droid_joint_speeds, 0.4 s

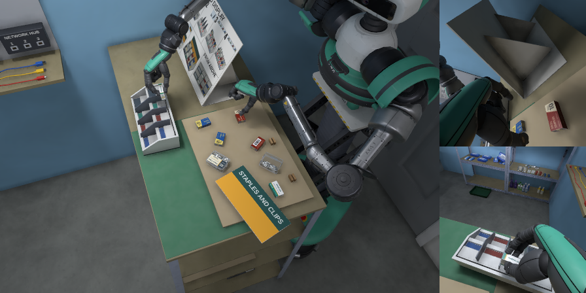R joints 112 48 -121 81 109 -35 40, 630 -200 1012, -6 47 -88, 99 -7 -11, 9, tips 15 37 124, 24 61 125, 6 61 125, -10 43 56, -22 42 51. L joints 63 32 -80 124 30 -53 11, 388 -105 962, 46 -13 -88, -16 96 -22, 44, tips 15 -6 125, 15 -87 126, 7 -44 74, -10 -40 66, -21 -39 59. Torso joints 293. Base. Camera 756 674 1926, -21 -53 -82, -94 34 3

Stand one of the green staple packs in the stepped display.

[-0.13, -0.11, -0.02, -0.20, -0.03, 0.21, -0.21, 1.00, 0.000, 0.000, 0.000, 0.000, 0.000, 0.000, 0.000, 0.000, 0.000, 0.000, 0.000, 0.000, 0.000, 0.000, 0.000, 0.20, -0.14, -0.26, -0.03, 0.23, -0.15, -0.48, 0.54, 0.000, 0.000, 0.000, 0.000, 0.000, 0.000, 0.000, 0.000, 0.000, 0.000, 0.000, 0.000, 0.000, 0.000, 0.000, 0.001, 0.000, 0.000, 0.000]
